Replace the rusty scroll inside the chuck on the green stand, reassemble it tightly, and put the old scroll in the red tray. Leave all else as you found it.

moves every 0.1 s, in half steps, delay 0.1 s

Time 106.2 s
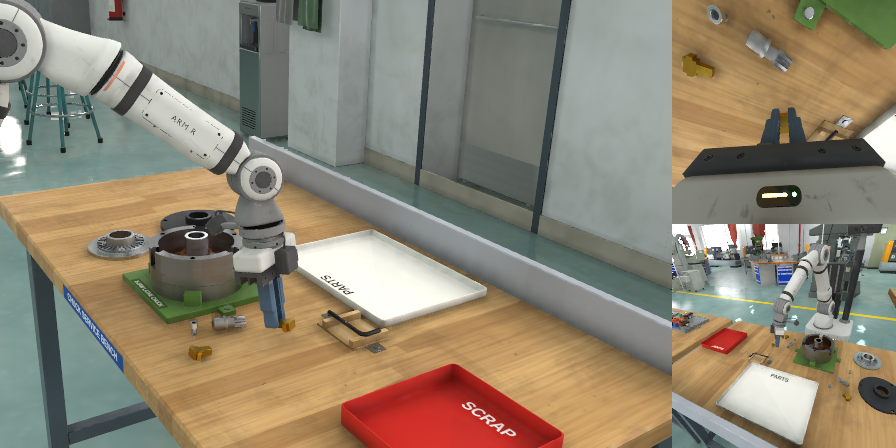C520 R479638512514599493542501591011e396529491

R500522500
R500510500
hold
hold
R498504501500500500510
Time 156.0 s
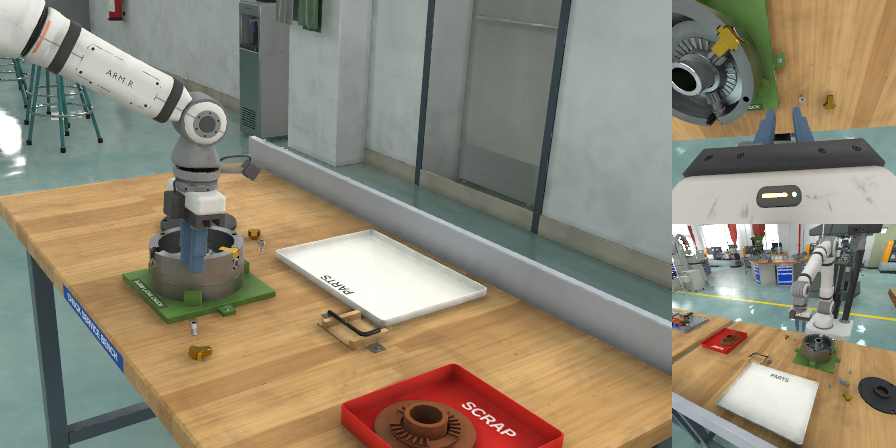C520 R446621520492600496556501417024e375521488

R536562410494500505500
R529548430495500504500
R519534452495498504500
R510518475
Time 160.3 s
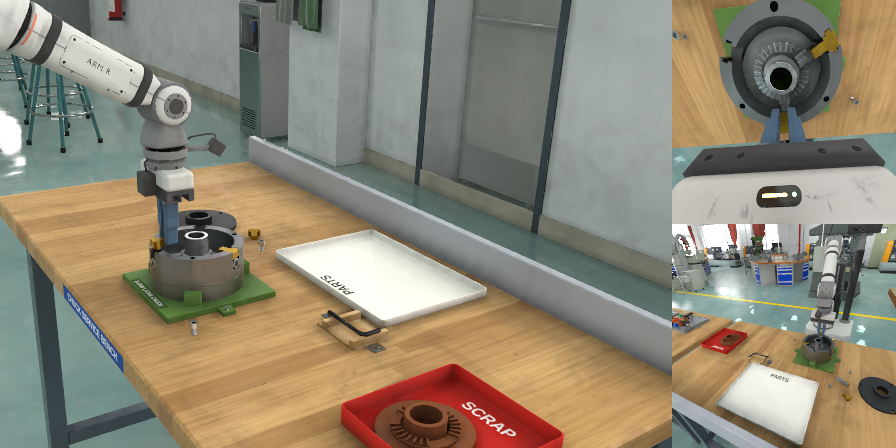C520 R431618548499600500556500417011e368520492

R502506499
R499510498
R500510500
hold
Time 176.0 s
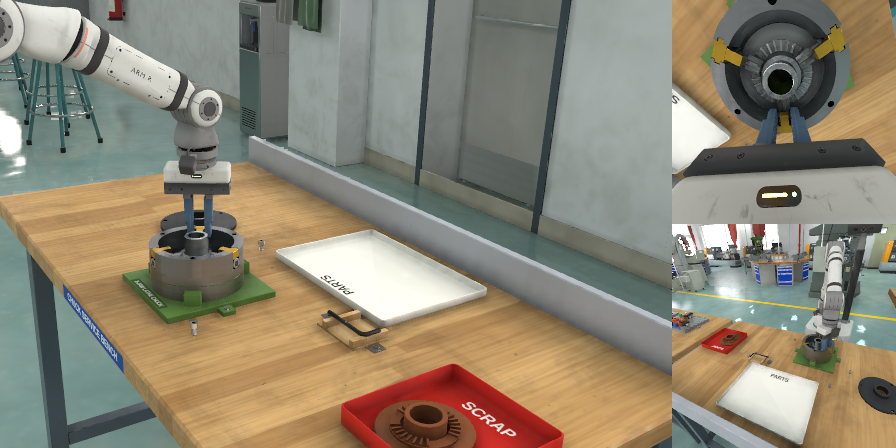C520 R441623567499600500400499493019e381527506

R498458510500494500489
R493458543500472500500
R487472583500448500500
R483498611500432500500
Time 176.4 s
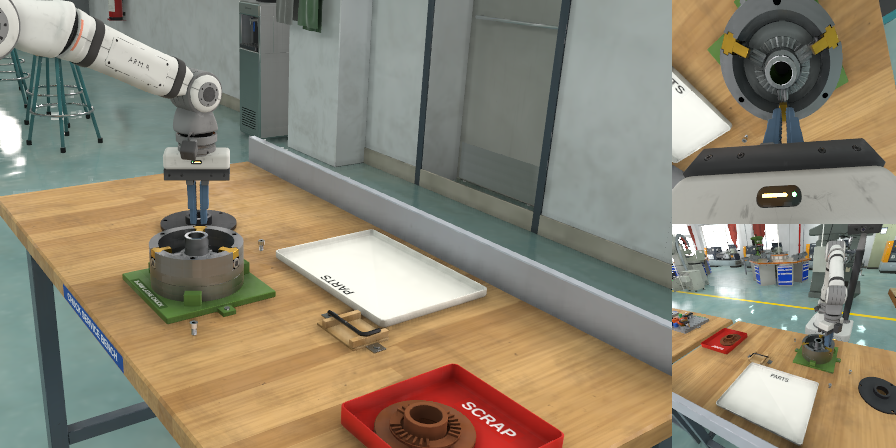C520 R440616570500600500401500485006e380527507

R481520618500424500500
R481534621500422500500
R481538621500424500500
R481538618502424499500
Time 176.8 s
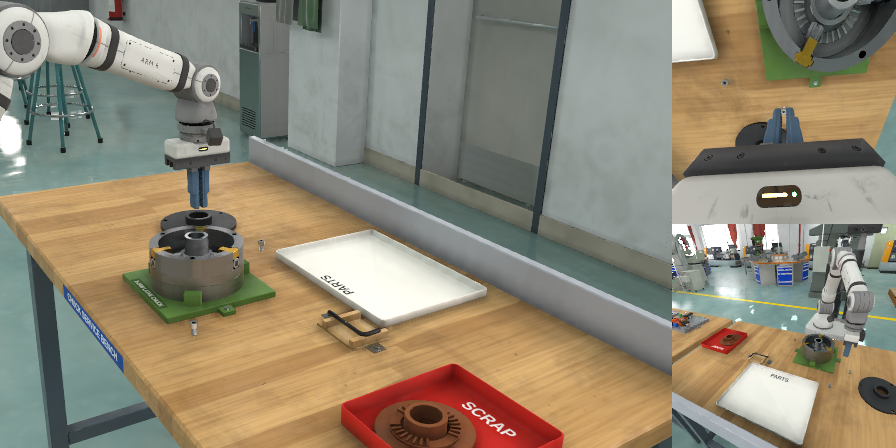C520 R436619594499600500422499437006e384534522

R481538618502424499500
R481538612500428500500
R485536604500434500500
R489526581503446500500
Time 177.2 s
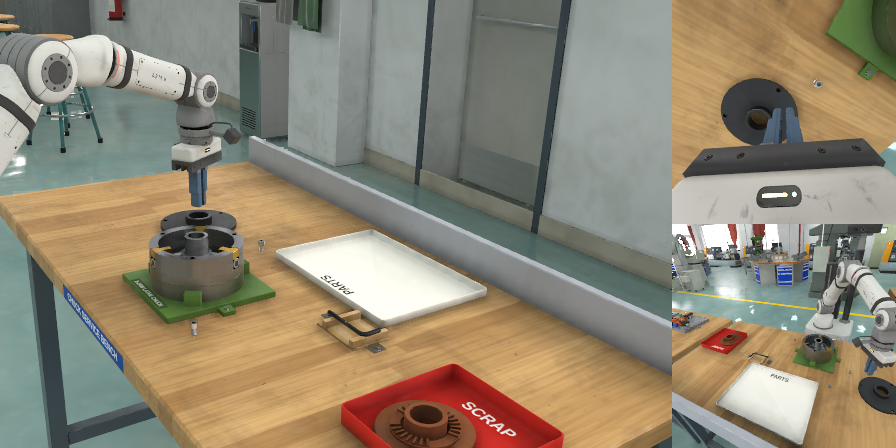C520 R432627619500600499466499406006e387548540

R491518556503462500500
R495508528500480500500
R498502510500494500500
hold
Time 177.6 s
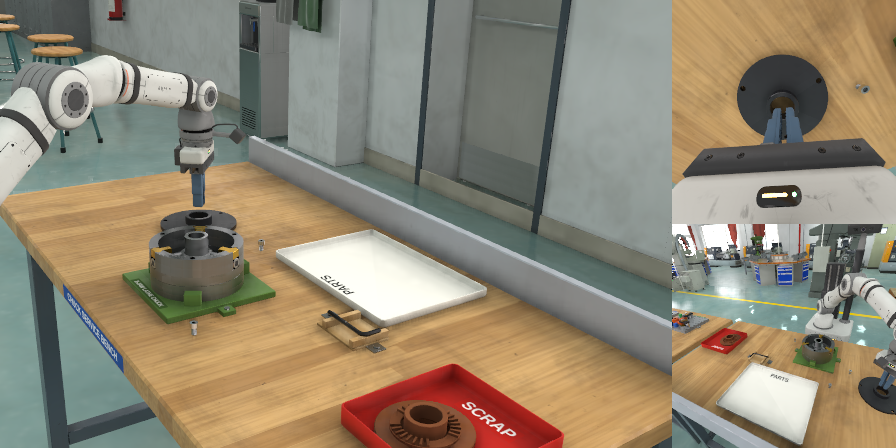C520 R429632632500600499495499400006e388559549

hold
R500500500
hold
R500508500
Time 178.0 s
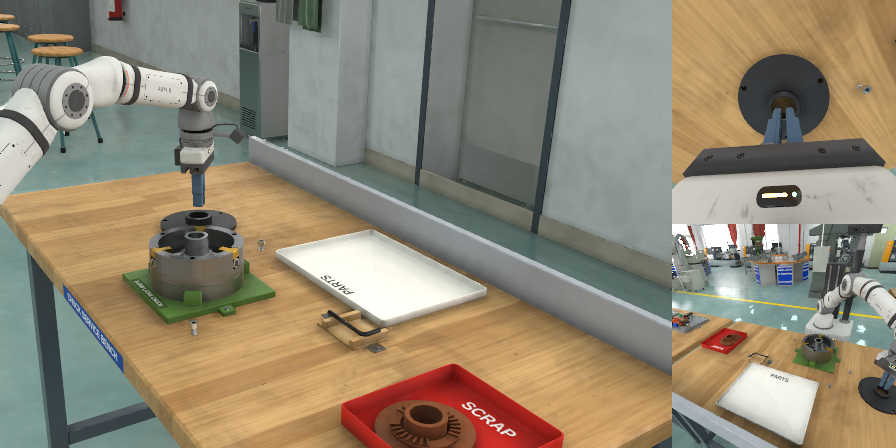C520 R430631632500600500495500400006e388559549

R498522501
R498534501
R497536500500498500500
R497530500500498500526
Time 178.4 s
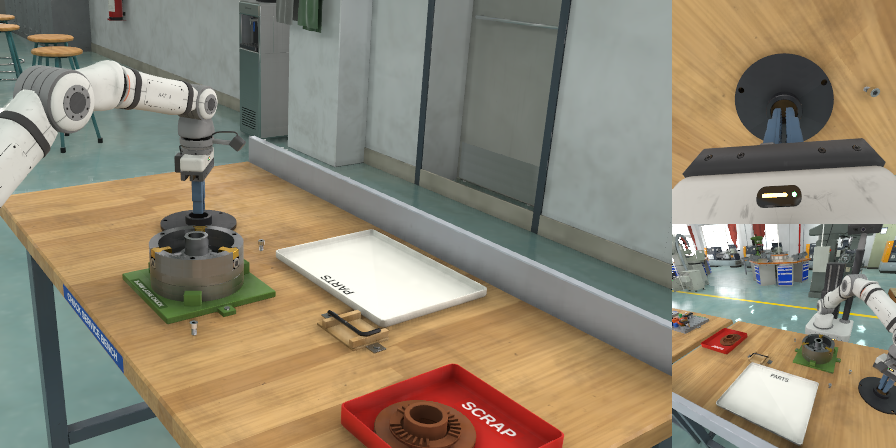C520 R429636632500600500495500400006e389560550

R498518501
hold
hold
hold
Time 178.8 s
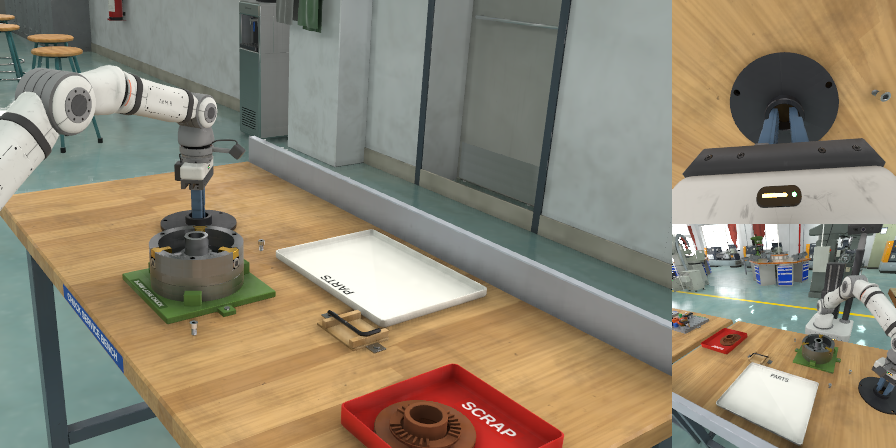C520 R429640632500600500496500400016e389561551

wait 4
R499478498
R500456494
R503428473502504499500
R508416445502508499500
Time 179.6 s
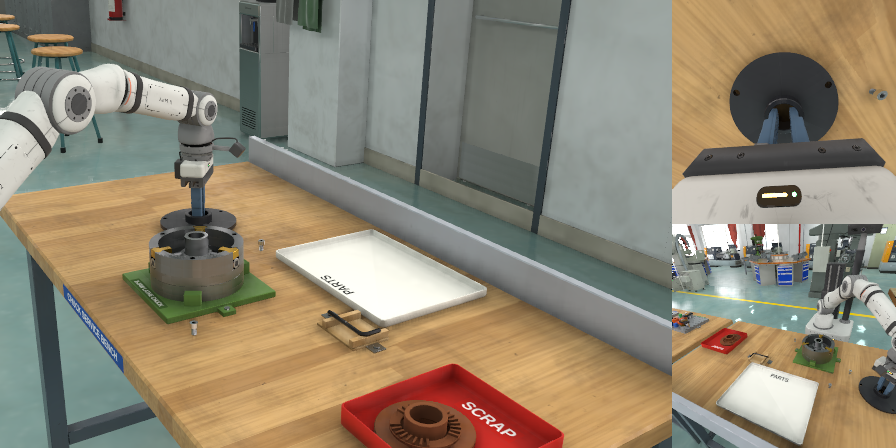C520 R429637632500600499496499400016e388560550

R511416421500512500500
R513422409500514500500
R515426402500514500500
R514428397500514500500
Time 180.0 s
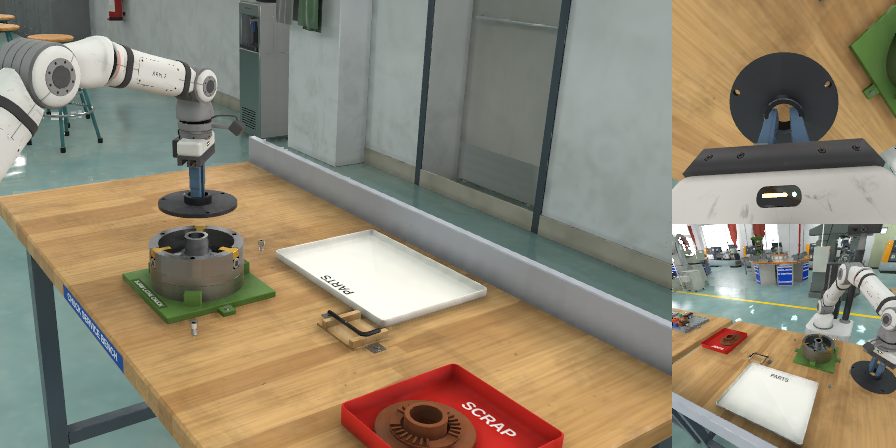C520 R432623618500600500488500401016e386546538

R514440395500516500500
R516456390500516500500
R516474385500516500500
R518486384500518500500
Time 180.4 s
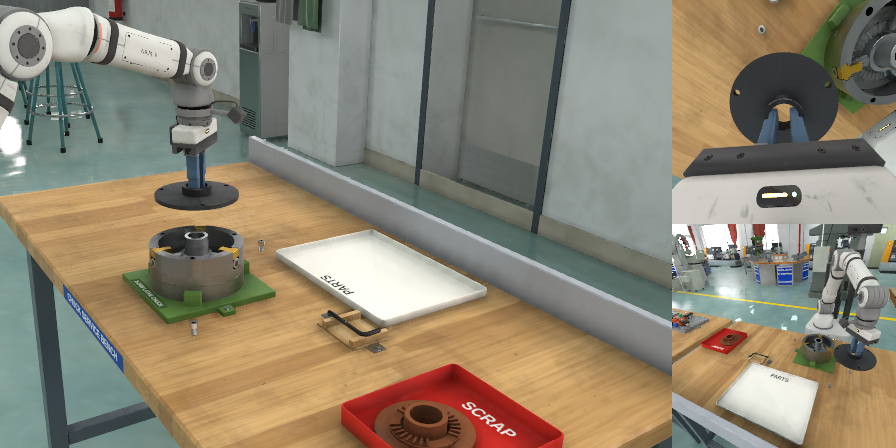C520 R435612596500600500477500403016e383534521

R516492382498518501500
R518494384498516501500
R516496390500516500500
R514496400500514500500
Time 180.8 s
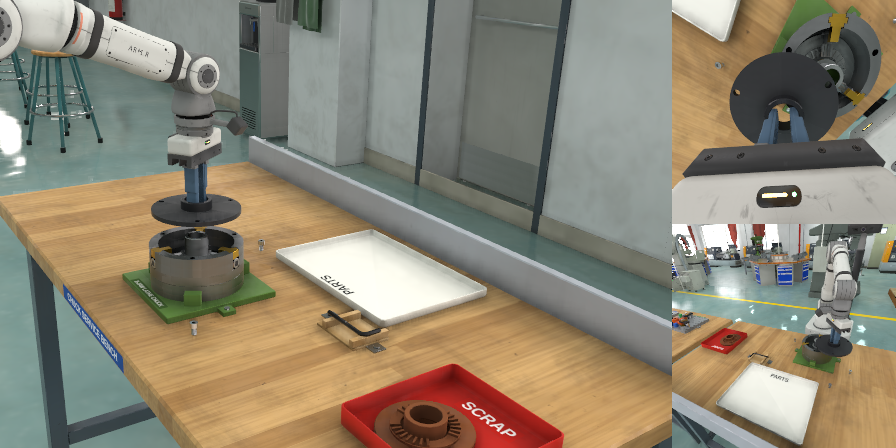C520 R439611572499600500466499406016e379526506

R511498424500512500500
R506500449
R503500476500504500500
hold
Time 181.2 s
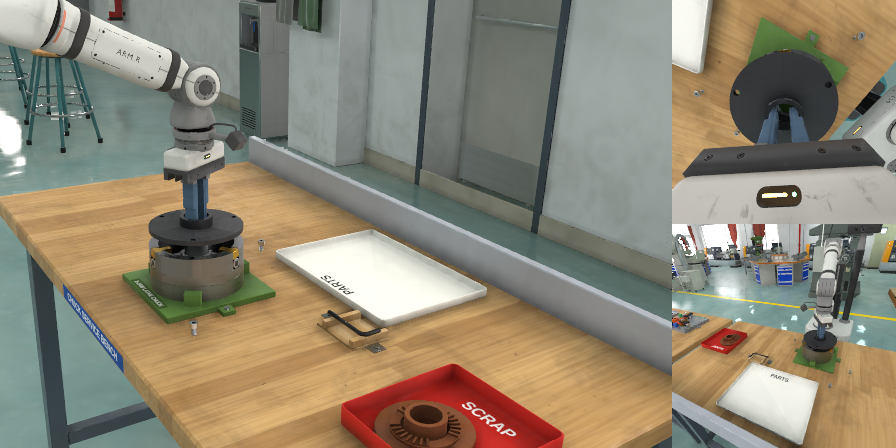C520 R442613555499600500458500409016e375523498

hold
hold
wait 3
R499494498
R499498498
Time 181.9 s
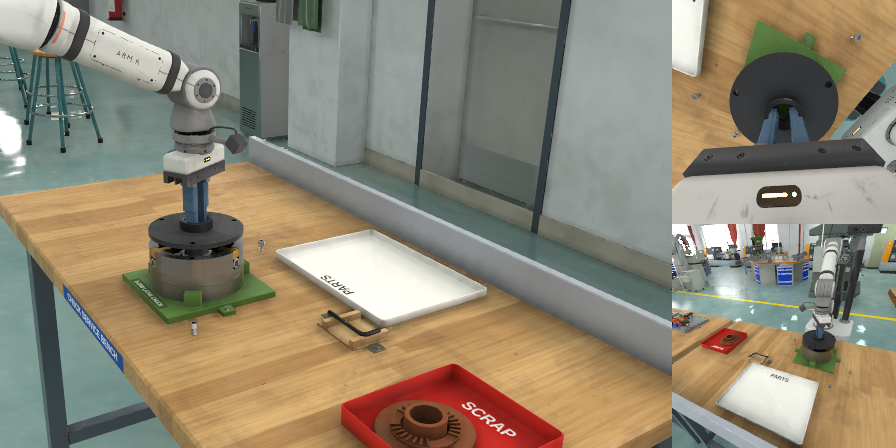C520 R442613555499600500457500410016e375523497

R499500498
R500500500
R499498498
R499498498
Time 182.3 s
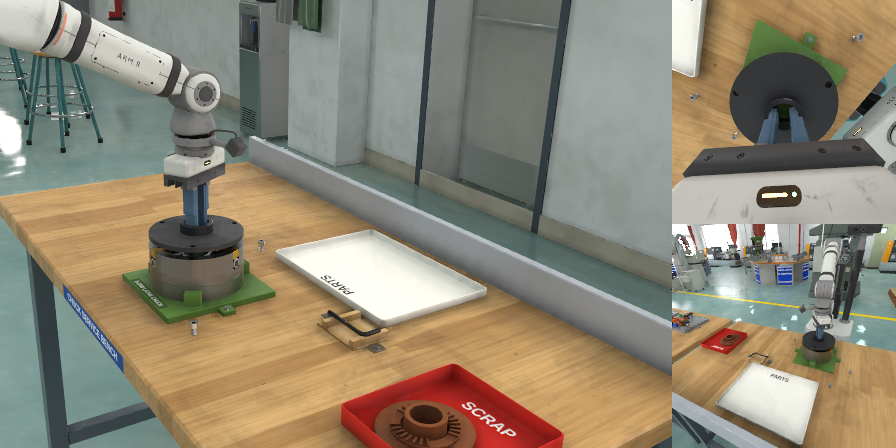C520 R442615555499600500457500410016e376523498

hold
hold
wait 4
R499500498
R499508498
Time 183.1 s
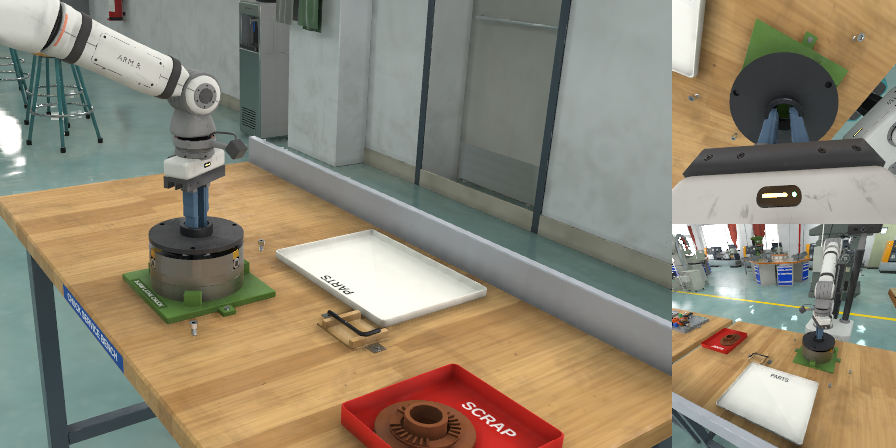C520 R442615555499600500457500410016e376523498

R499508498
R500502500
R500500500
R500502500
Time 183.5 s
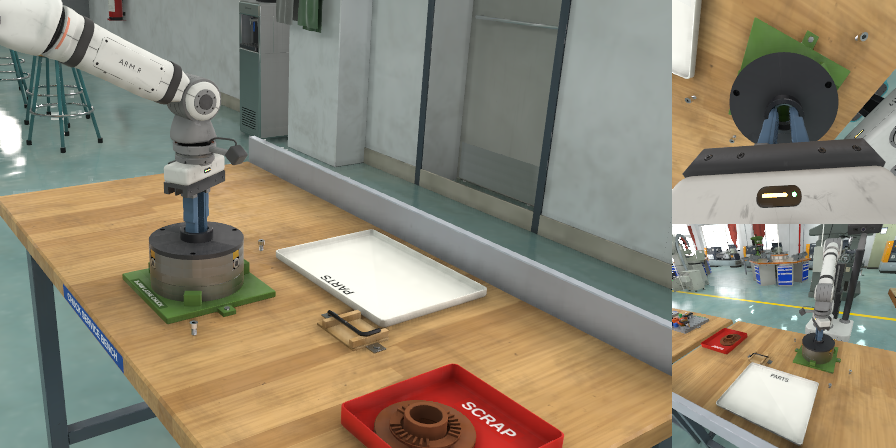C520 R442618554499600500457500410016e377523498

hold
hold
hold
R500502500500500500492
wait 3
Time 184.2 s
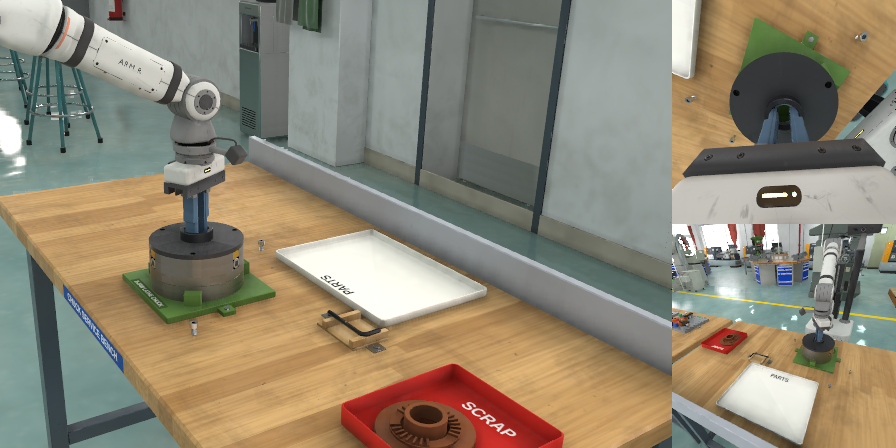C520 R442618554499600500457500410015e377523499

hold
hold
R499498498
R499490498
R499482498
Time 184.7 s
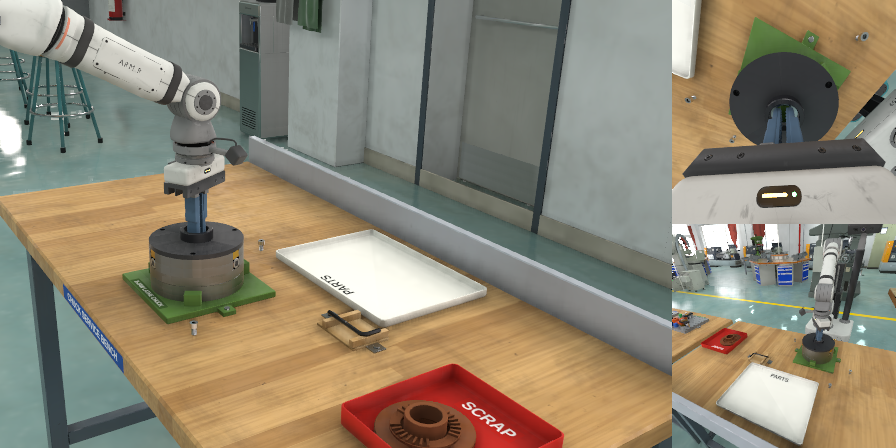C520 R442618554499600500457500410006e377523499

R500478500
R498480507500496500521
R496480520500490500500
R491482545500478500500
